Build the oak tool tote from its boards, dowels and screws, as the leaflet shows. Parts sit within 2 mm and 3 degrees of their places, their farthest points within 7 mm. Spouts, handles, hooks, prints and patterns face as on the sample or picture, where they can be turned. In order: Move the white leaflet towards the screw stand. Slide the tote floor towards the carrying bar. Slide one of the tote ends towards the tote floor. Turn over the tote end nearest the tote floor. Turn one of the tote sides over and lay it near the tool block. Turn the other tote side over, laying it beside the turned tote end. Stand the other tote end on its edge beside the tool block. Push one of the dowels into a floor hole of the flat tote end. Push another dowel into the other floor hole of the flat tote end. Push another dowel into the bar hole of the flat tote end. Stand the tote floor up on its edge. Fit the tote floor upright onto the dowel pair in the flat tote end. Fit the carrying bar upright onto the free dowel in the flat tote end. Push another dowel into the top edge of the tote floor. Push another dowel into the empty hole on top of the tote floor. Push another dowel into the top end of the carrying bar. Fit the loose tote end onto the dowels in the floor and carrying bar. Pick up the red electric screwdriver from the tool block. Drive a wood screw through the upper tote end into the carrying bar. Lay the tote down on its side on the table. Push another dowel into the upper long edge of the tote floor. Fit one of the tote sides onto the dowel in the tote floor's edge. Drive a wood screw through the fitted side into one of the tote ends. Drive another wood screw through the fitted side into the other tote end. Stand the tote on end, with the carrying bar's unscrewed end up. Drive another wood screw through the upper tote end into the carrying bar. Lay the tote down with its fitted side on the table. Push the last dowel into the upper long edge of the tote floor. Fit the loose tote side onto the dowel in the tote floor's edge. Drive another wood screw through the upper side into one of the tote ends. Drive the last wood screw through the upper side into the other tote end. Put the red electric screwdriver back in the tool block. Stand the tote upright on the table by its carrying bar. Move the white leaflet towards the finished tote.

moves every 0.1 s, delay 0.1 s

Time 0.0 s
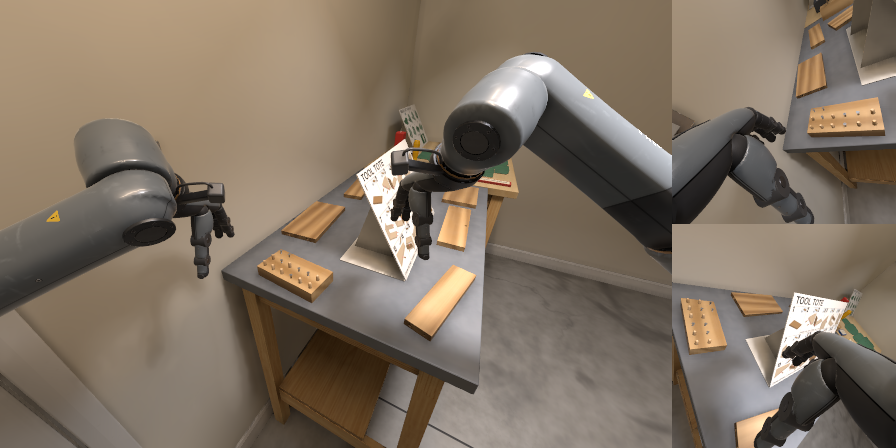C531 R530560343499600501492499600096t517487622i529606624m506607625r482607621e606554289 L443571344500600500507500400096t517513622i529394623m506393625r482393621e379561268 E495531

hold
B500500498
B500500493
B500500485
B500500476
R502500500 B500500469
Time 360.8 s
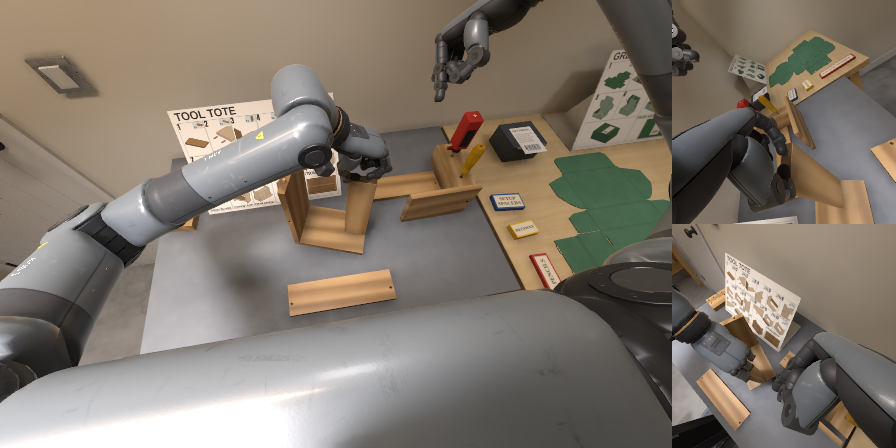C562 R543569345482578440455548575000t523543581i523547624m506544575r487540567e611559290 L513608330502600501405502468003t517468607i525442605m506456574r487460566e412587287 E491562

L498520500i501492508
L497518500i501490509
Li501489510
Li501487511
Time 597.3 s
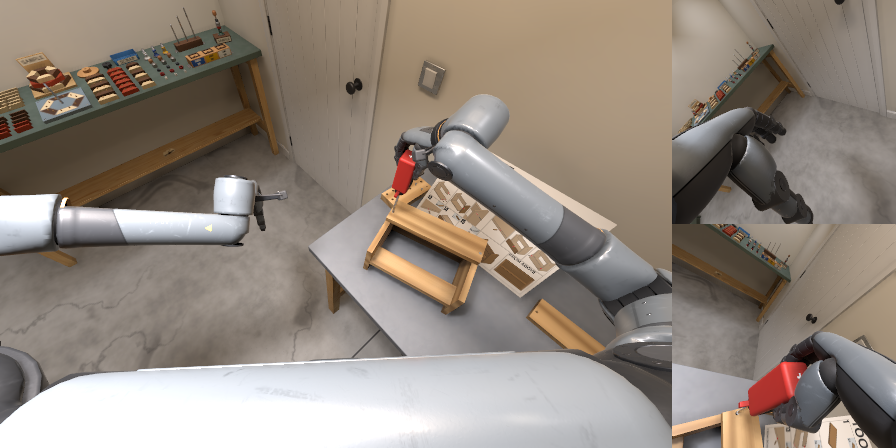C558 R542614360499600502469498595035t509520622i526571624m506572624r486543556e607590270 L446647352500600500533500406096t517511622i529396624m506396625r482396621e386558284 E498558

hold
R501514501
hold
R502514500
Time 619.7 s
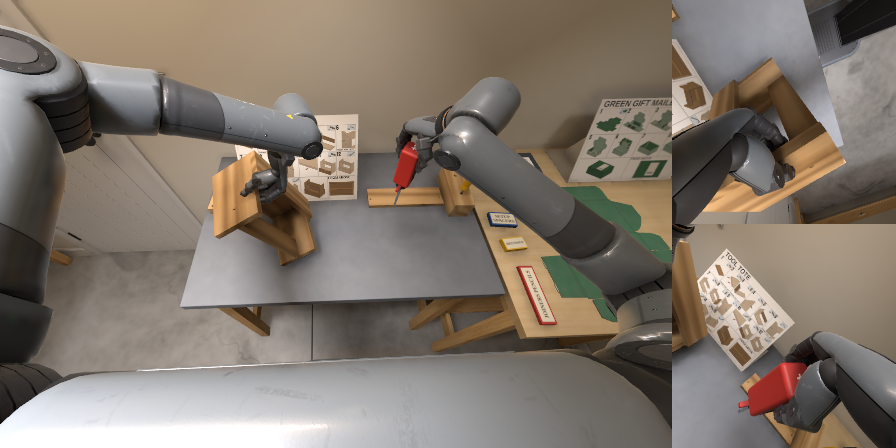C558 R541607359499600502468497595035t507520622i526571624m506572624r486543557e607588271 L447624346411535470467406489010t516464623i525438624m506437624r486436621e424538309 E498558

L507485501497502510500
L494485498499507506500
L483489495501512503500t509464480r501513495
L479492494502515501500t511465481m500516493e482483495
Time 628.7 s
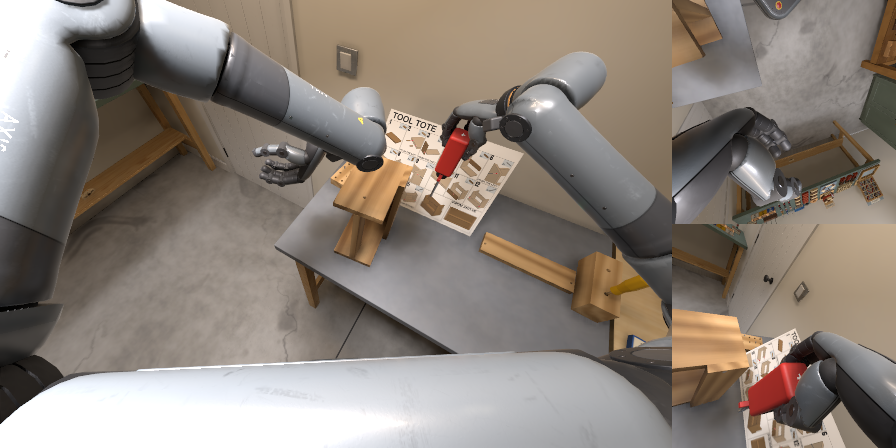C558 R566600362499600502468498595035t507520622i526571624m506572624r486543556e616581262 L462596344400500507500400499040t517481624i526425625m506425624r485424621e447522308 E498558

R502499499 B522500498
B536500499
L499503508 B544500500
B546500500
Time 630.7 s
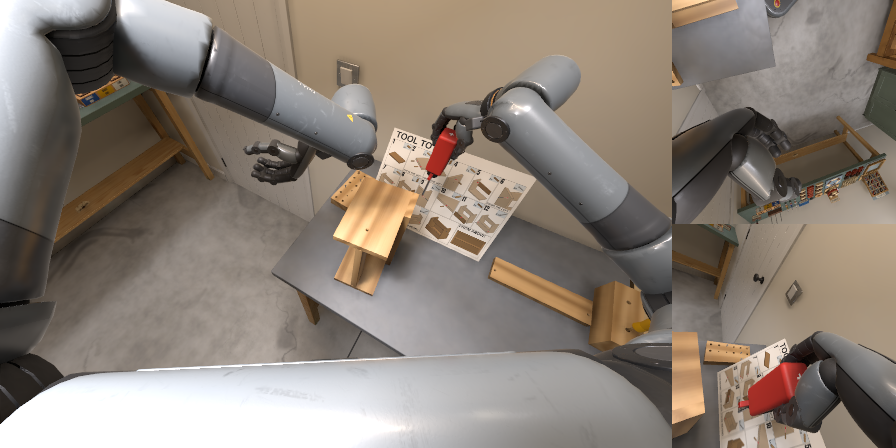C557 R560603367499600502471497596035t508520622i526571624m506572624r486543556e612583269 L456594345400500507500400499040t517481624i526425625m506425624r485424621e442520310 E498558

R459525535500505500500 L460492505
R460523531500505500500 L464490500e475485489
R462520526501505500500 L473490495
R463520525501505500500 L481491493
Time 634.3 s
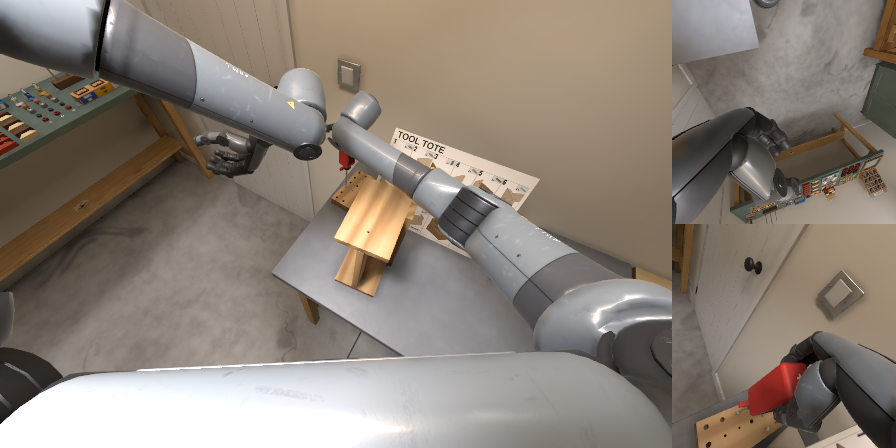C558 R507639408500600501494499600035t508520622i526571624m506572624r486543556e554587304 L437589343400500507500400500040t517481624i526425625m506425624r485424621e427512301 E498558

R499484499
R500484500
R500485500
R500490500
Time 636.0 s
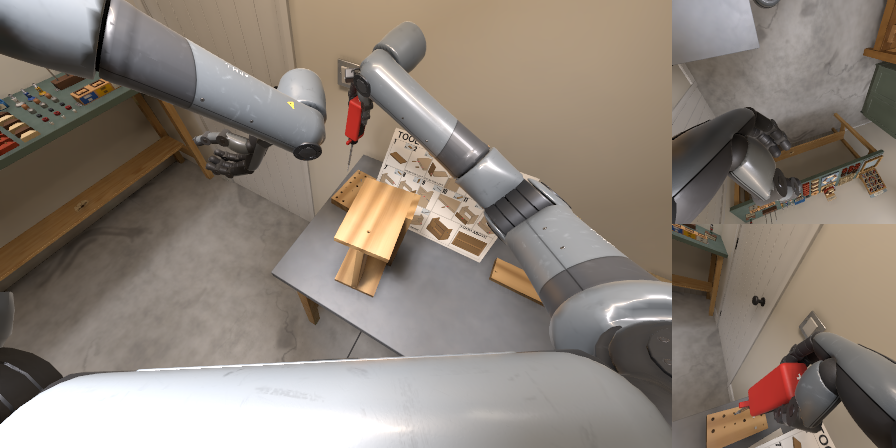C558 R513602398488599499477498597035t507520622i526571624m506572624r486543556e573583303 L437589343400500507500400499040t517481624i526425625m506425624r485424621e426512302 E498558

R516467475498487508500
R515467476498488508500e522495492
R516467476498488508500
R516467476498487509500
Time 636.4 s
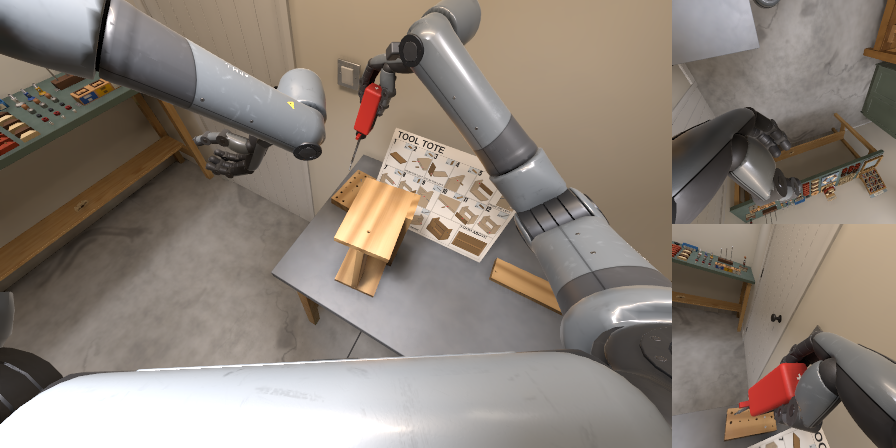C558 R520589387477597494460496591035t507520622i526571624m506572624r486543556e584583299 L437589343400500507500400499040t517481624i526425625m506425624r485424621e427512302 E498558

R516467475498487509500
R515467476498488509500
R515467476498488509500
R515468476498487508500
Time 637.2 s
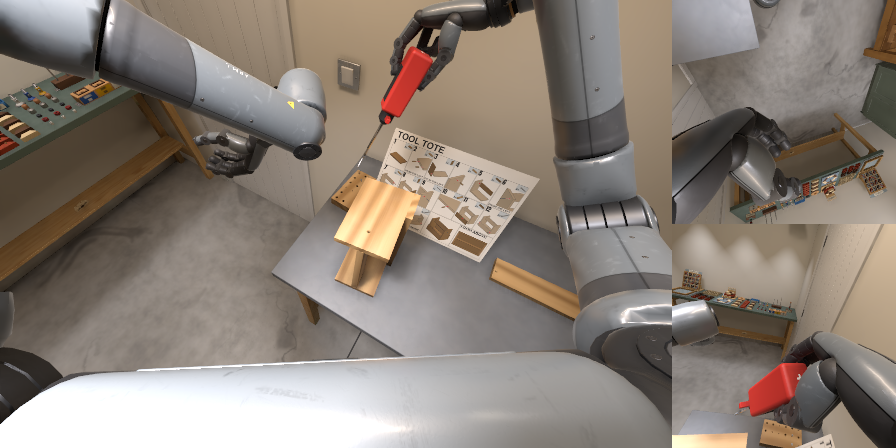C558 R532561366460589479431486571035t507520622i526571624m506572624r486543556e593579295 L437589343400500507500400499040t517481624i526425625m506425624r485424621e426512302 E498558

R501480470503486502500
R493487470505487498500t510541486
R487494471506489495500
R485497472507490493500
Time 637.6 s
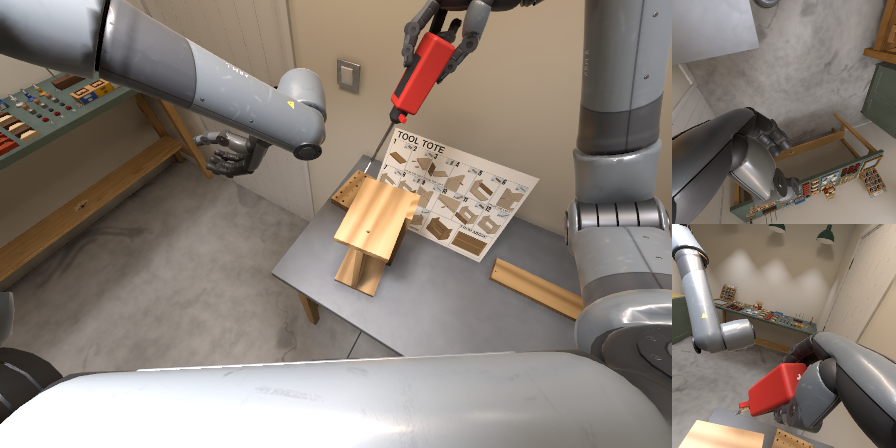C558 R533553354463589476419481556035t507520622i526571624m506572624r486543556e594578295 L437589343400500507500400499040t517481624i526425625m506425624r485424621e426512302 E498558

R484500473507490492500e504497498
R484500474508490493500e511490496
R484500473508490493500e510490497
R485500473508491493500
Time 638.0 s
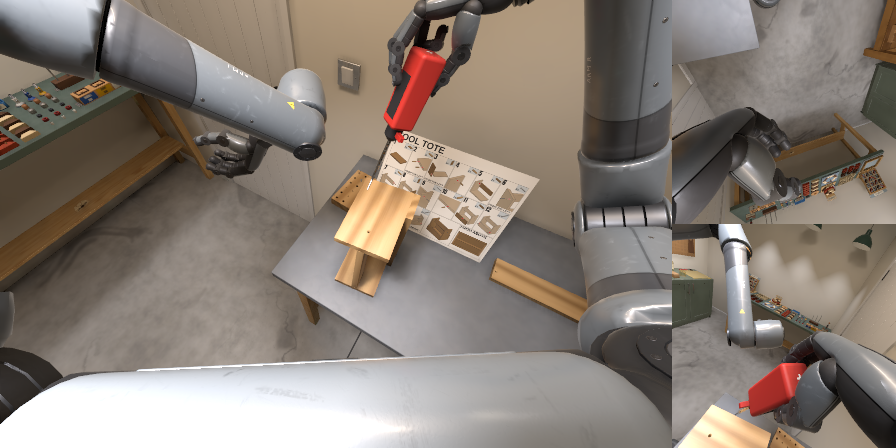C558 R527553343476595482410485541035t507520622i526571624m506572624r486543556e597576293 L437589343400500507500400499040t517481624i526425625m506425624r485424621e427512302 E498558

R484500473508491493500
R483500473508490492500
R483501473508490492500
R484505474508491493500e503492501
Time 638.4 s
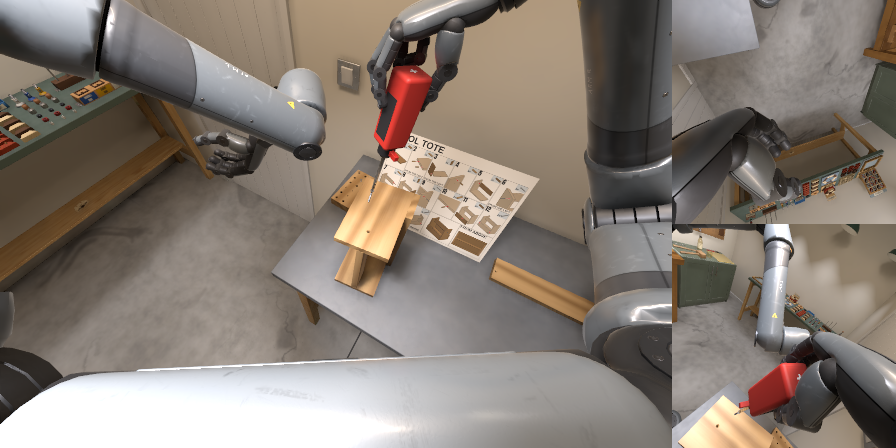C558 R521554332489599491404492526035t507520622i526571624m506572624r486543556e597574294 L437589343400500507500400499040t517481624i526425625m506425624r485424621e426512302 E498558

R488518480506493495500e512495492
R493530487504495497500e513505486
R497533493e508514485
R500528498e505514487
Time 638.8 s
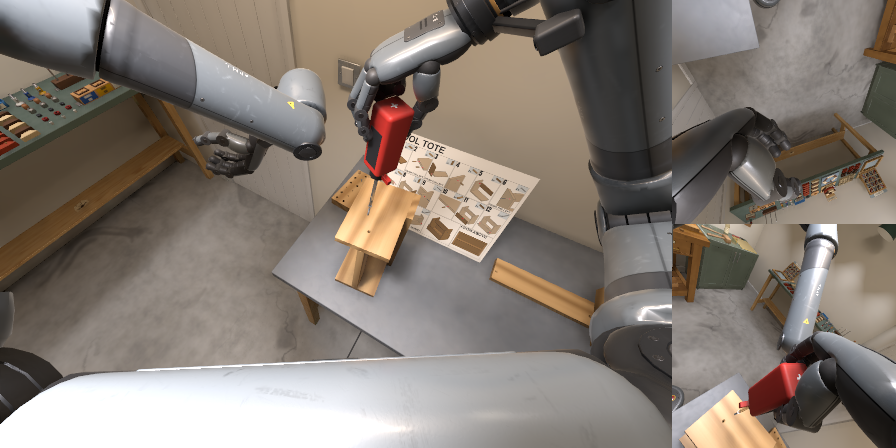C558 R516561324498600500401498515035t507520622i526571624m506572624r486543556e601573292 L437589344400500507500400499040t517481624i526425625m506425624r485424621e427512302 E498558

R500516500e502509493
R499505500500500499500
hold
hold
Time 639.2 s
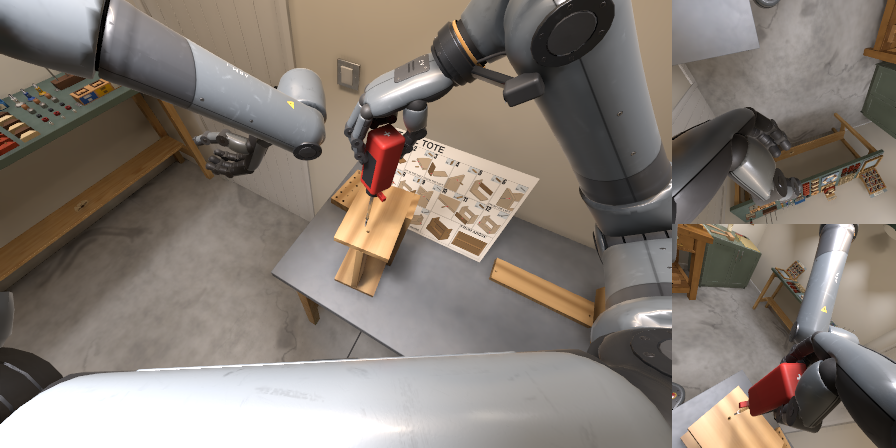C558 R515569323499600501401498515035t507520622i526571624m506572624r486543556e602577288 L437589343400500507500400499040t517481624i526425625m506425624r485424621e426512301 E498558

R504502498499500500500
R507505497
R506504497
hold
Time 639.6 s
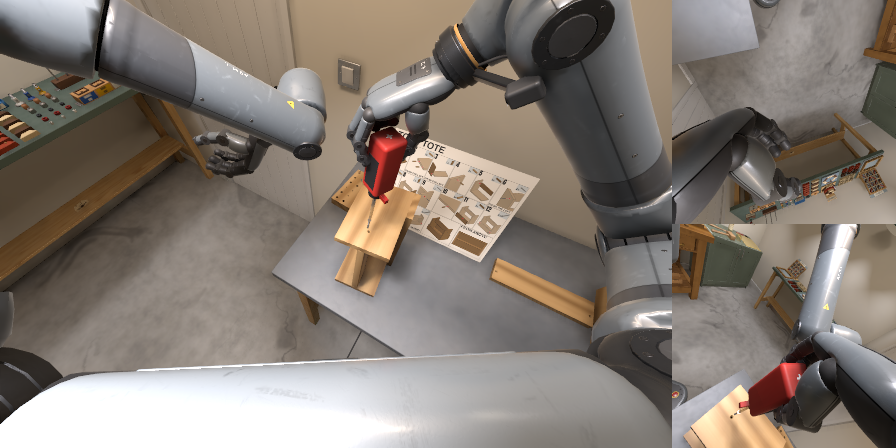C558 R517571322499600500401499515035t507520622i526571624m506572624r486543556e603578287 L437589343400500507500400499040t517481624i526425625m506425624r485424621e427512302 E498558

hold
hold
hold
Rt511542485
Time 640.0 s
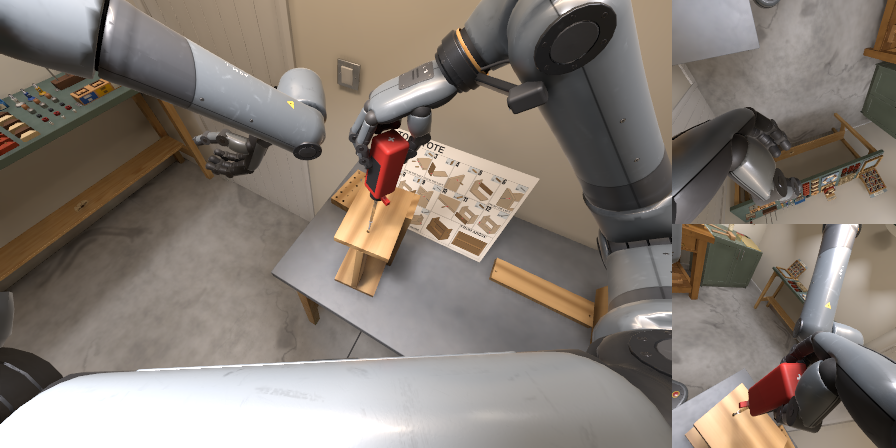C558 R517571322499600500401499515035t507520622i526571624m506572624r486543556e603578286 L437589343400500507500400499040t517481624i526425625m506425624r485424621e426512302 E498558

R501500500
R501503500
R500505500
R499506499
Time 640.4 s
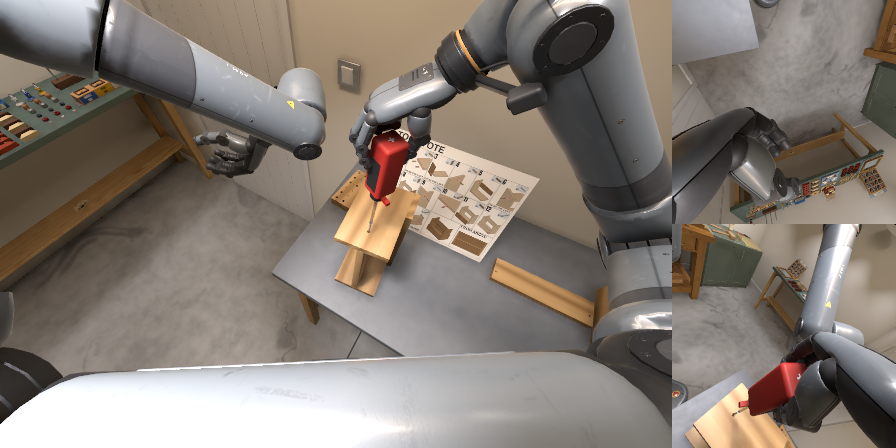C558 R517572322499600500401499515035t508520622i526571624m506572624r486543556e603578286 L437589343400500507500400499040t517481624i526425625m506425624r485424621e426512302 E498558

R499504499
hold
hold
hold
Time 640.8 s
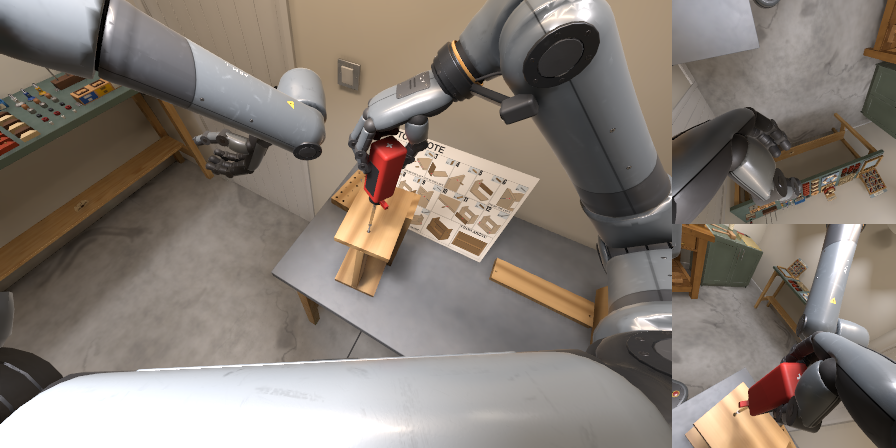C558 R517574322499600500401499515035t508520622i526571624m506572624r486543556e604579285 L437589343400500507500400499040t517481624i526425625m506425624r485424621e427512302 E498558

R500503500
R500506500
R500508499
R500508499
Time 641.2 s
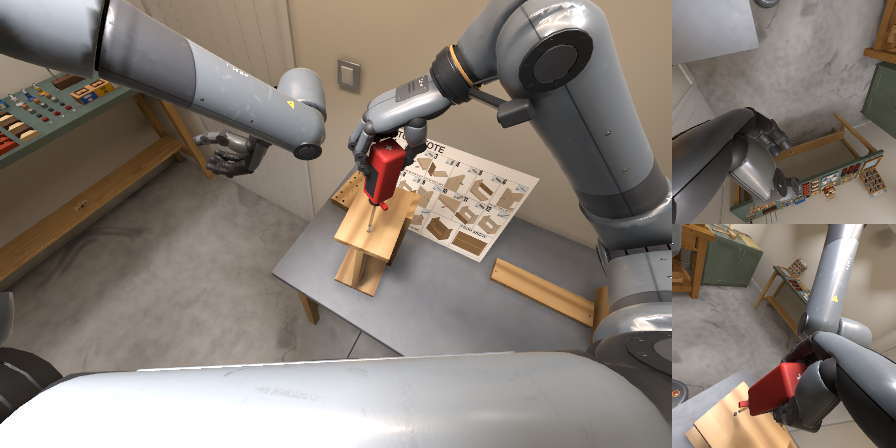C558 R517575322499600500401499515035t508520622i526571624m506572624r486543556e604580284 L437589343400500507500400499040t517481624i526425625m506425624r485424621e426512302 E498558

R500508500
R500507500
R500507499
R500508500
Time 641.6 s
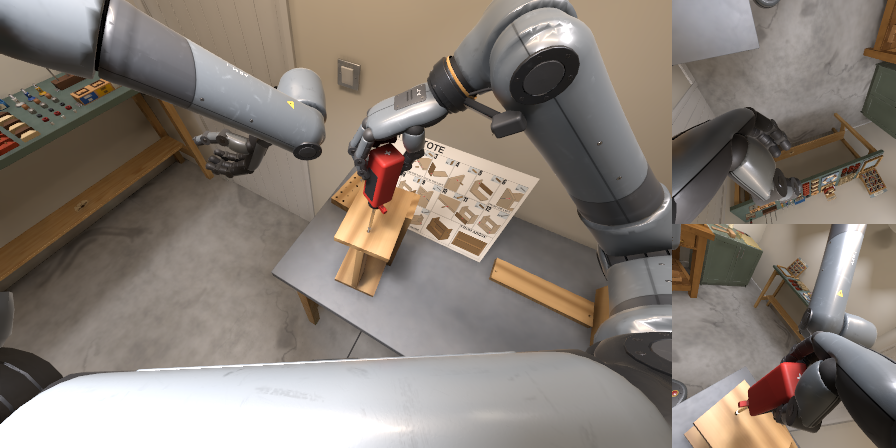C558 R517578323499600500401499515035t508520622i526571624m506572624r486543556e604581283 L437589344400500507500400499040t517481624i526425625m506425624r485424621e426512302 E498558

hold
R501508501
R501508501
hold
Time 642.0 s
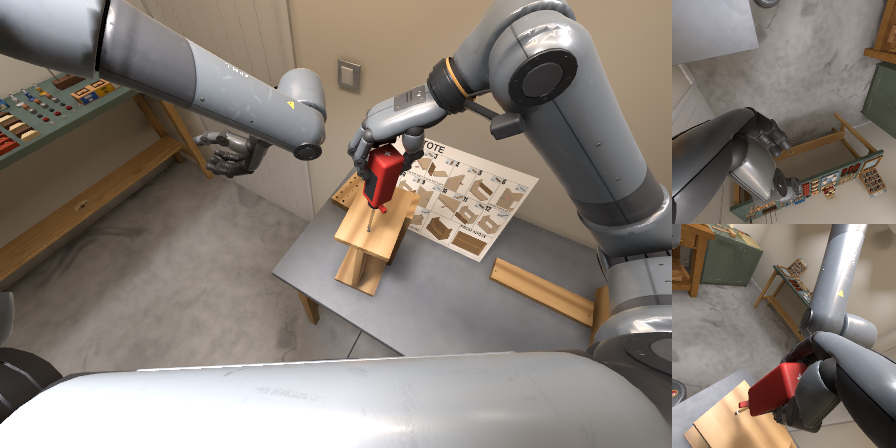C558 R517578323499600501401498515035t508520622i526571624m506572623r486543556e604581283 L437589344400500507500400499040t517481624i526425625m506425624r485424621e427512302 E498558

R501508500
hold
R501508501
R500508501
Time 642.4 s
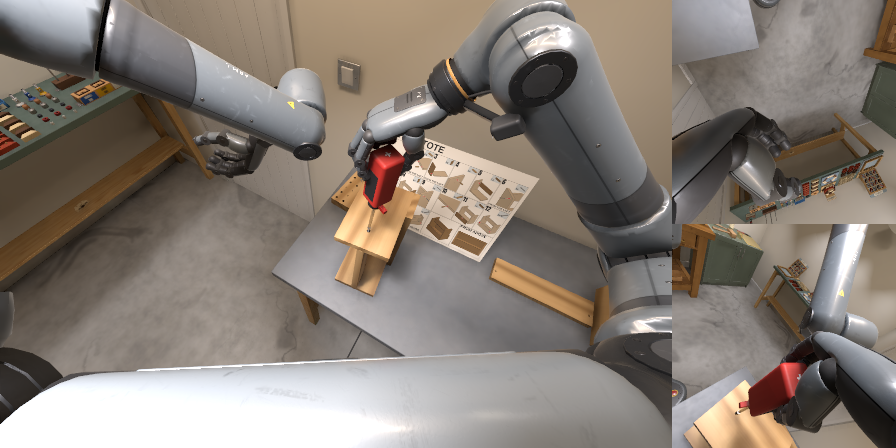C558 R517578323498600501401498514035t507520622i526571624m506572623r486543556e604581283 L437589344400500507500400499040t517481624i526425625m506425624r485424621e427512302 E498558

hold
hold
R501508501
hold
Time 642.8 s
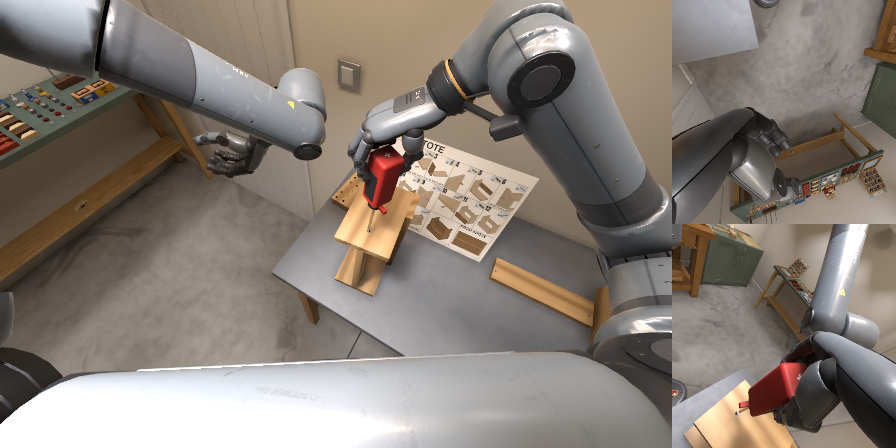C558 R517579323499600501401499514035t507520622i526571624m506572623r486543556e604581283 L437589344400500507500400499040t517481624i526425625m506425624r485424621e427512302 E498558

hold
hold
R501508501
hold
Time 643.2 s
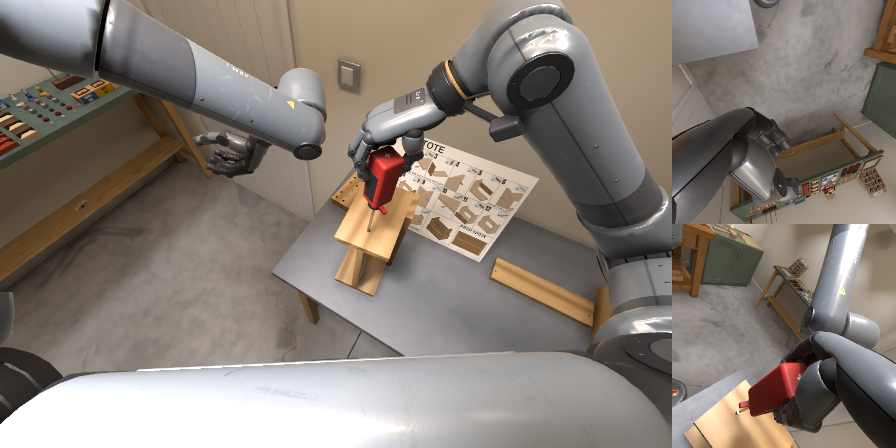C558 R517579323499600501401498514035t507520622i526571624m506572623r486543556e605582283 L437589344400500507500400499040t517481624i526425625m506425624r485424621e427512302 E498558

hold
hold
R500508501
hold
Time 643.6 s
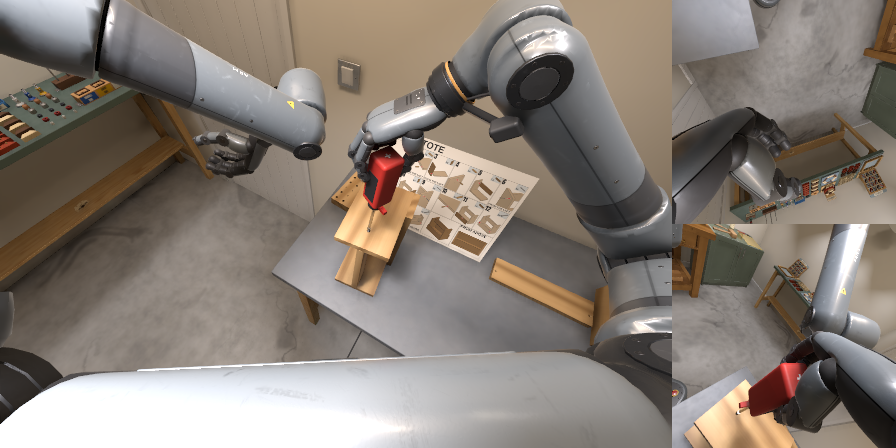C558 R517579323498600501401498514035t507520622i526571624m506572623r486543556e605582283 L437589344400500507500400499040t517481624i526425625m506425624r485424621e427512302 E498558

hold
hold
R501508501
hold
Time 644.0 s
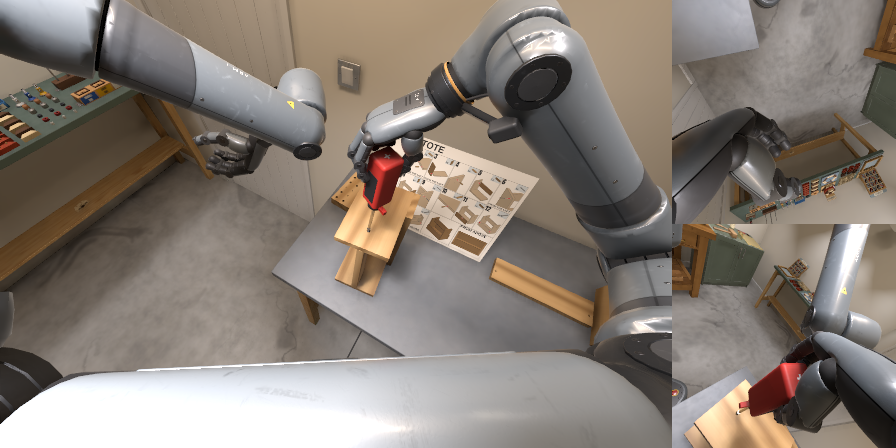C558 R517579323499600501401499514035t507520622i526571624m506572623r486543556e604582283 L437589344400500507500400499040t517481624i526425625m506425624r485424621e427512302 E498558

Rm500479491
hold
R500508501
hold
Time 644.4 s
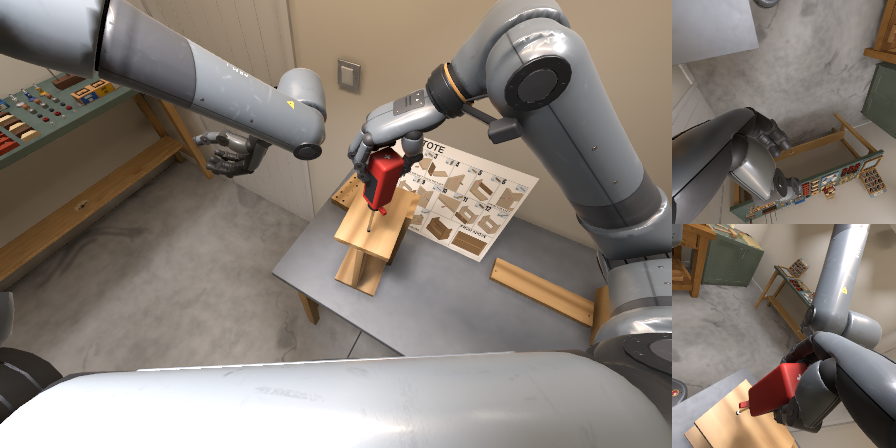C558 R517580323499600500401499514035t507520622i526571624m506572623r486543556e605582282 L437589344400500507500400499040t517481624i526425625m506425624r485424621e427512302 E498558

R501508501
R501508501
hold
hold
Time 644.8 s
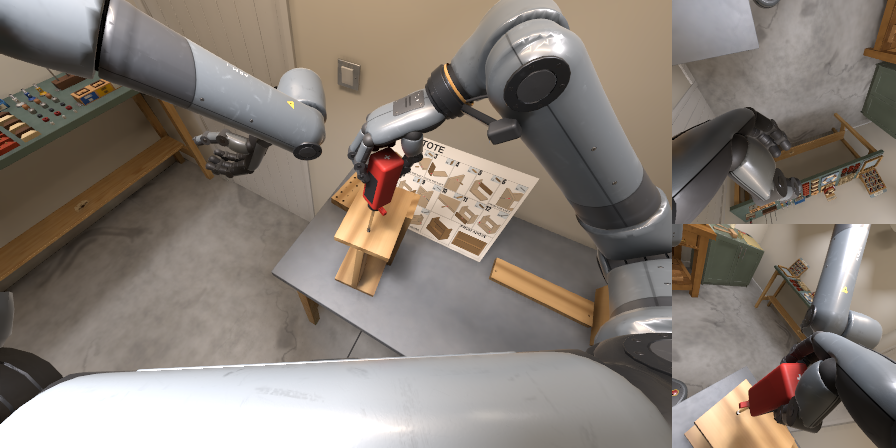C558 R517580323499600501401499514035t507520622i526571624m506572623r486543556e605582282 L437589344400500507500400499040t517481624i526425625m506425624r485424621e427512302 E498558

hold
R501509501
hold
R500510501t513543484m500481493
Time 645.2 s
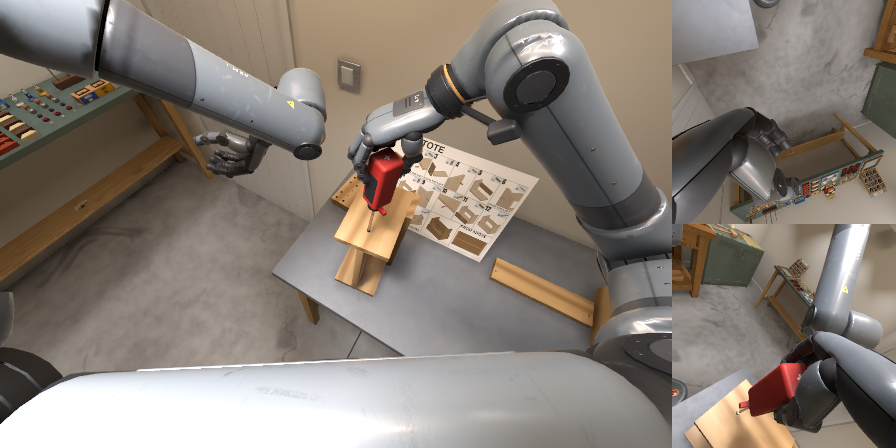C558 R517580323499600501401498514035t507520622i526571624m506572623r486543556e605582282 L437589344400500507500400499040t517481624i526425625m506425624r485424621e427512302 E498558

hold
R501510501
R501510501
hold
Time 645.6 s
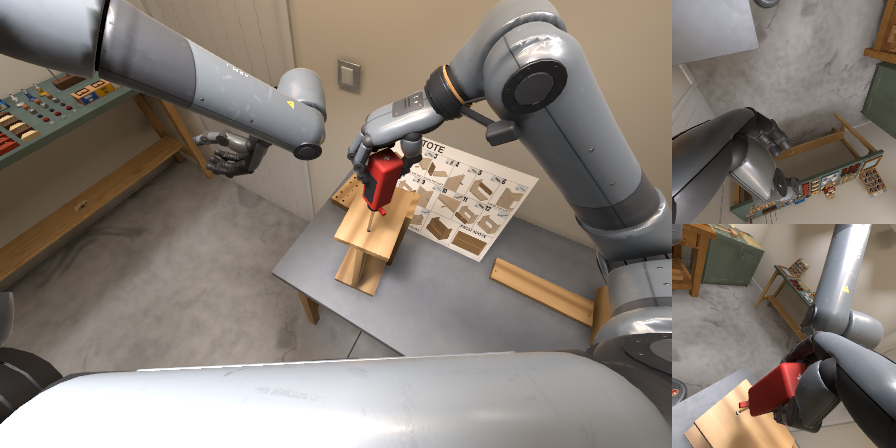C558 R517580323499600501401499514035t507520622i526571624m506572624r486543556e605582282 L437589344400500507500400499040t517481624i526425625m506425624r485424621e427512302 E498558

hold
R501510501
hold
R500510501
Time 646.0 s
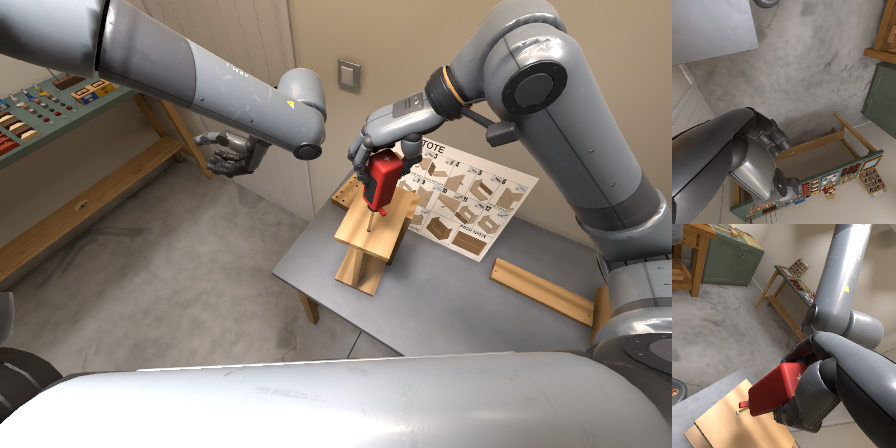C558 R517580323499600501401498514035t507520622i526571624m506572624r486543556e605582282 L437589344400500507500400499040t517481624i526425625m506425624r485424621e427512302 E498558

R500510501
hold
R501510501
R501510501
